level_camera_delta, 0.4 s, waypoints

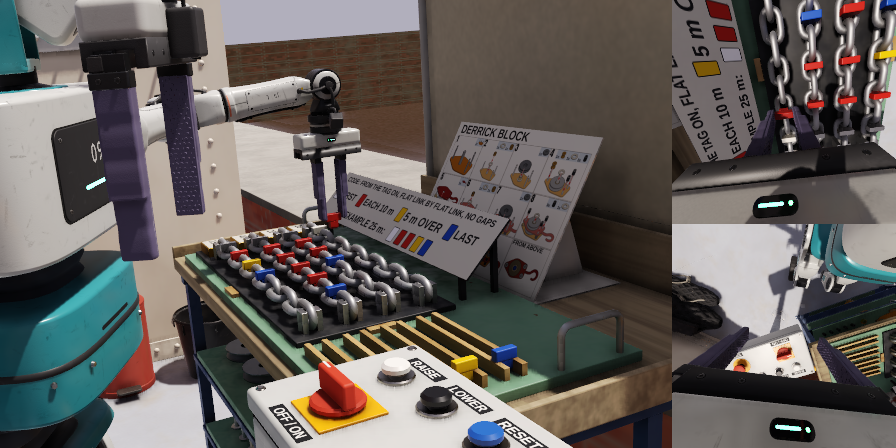R -143 126 572, 0 100 0, 7 0 100, 128. L -33 339 1492, 0 100 0, -91 0 -41, 33. Base. Camera 454, -2 24 97, 100 8 0

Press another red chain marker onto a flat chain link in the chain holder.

R500500499500500500500 L500506503500500500491 B500500500
